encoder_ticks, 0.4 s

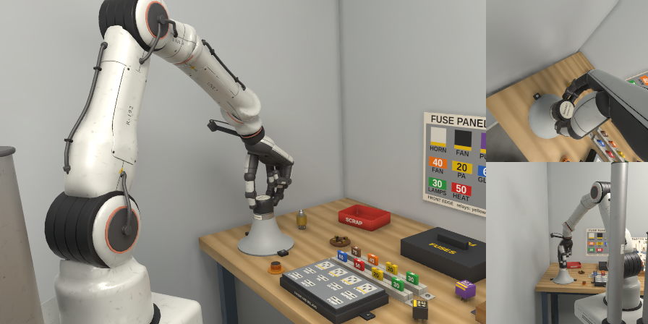R joints 1 20 103 -21 35 14, 677 -10 135, -16 5 -99, 95 -25 -16, 62, tips 21 25 177, 33 108 178, 9 108 178, -14 57 93, -30 55 84. Torso joints 562. Base. Camera -452 -544 536, 86 45 -22, 44 -89 -7
2060,2281,3221,1808,2444,2210,62,21,25,177,33,108,178,9,108,178,-14,57,93,-30,55,84,562,0,0,2048

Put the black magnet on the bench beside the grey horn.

2002,2307,3185,1537,2618,2699,62,21,25,177,33,108,178,9,108,178,-14,58,94,-30,55,84,562,0,0,2048
